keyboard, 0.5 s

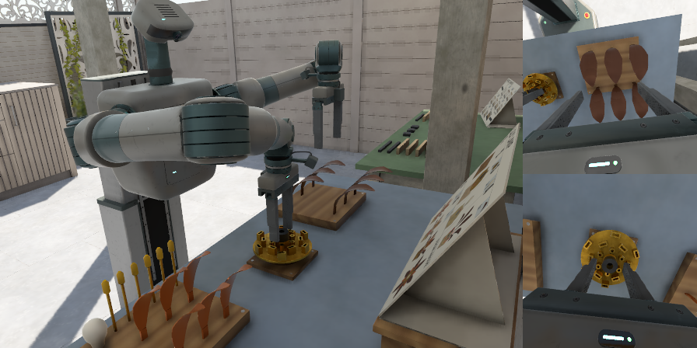R 25 488 902, 0 100 0, -51 0 -86, 62. L 191 331 1189, 0 100 0, 55 0 83, 128. Base. Camera 578, -2 34 94, 100 5 0

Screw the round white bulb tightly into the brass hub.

R> a19 r70 s77 e13
